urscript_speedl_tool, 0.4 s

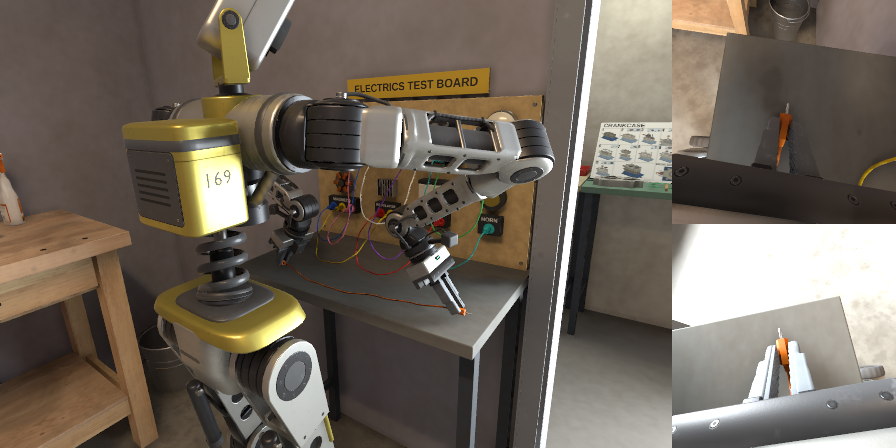R 229 431 774, 47 82 -33, -59 2 -81, 13. L -177 436 1097, -40 82 41, 72 0 70, 13. Base. Camera 461, -2 29 96, 100 5 0

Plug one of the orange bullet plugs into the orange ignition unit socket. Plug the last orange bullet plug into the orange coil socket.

speedl(in_tool([-0.045, -0.062, -0.183, 0.39, -0.02, -0.29]), a=5) # right
rq_move(255) # right
speedl(in_tool([0.077, 0.053, -0.066, -0.27, -0.01, 0.35]), a=5) # left
rq_move(254) # left
set_base([0.000, 0.000, 0.000])
